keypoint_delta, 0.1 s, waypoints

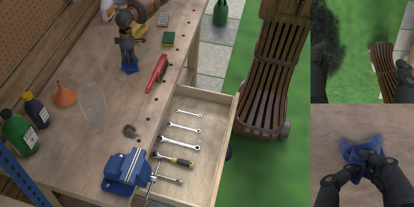R -184 1130 1198, 0 100 -1, 3 -1 -100, 3, tips 0 -11 144, 23 1 146, 0 10 147, -23 5 146. L 860 896 854, 0 100 0, -95 0 32, 126, tips 0 76 145, 23 -74 147, 0 -74 147, -23 -74 147. Camera 1350, -4 78 62, 100 5 0

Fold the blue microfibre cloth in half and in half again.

R499518514501499498501499507t500505497i500498499m500495498r500500499 L500500500
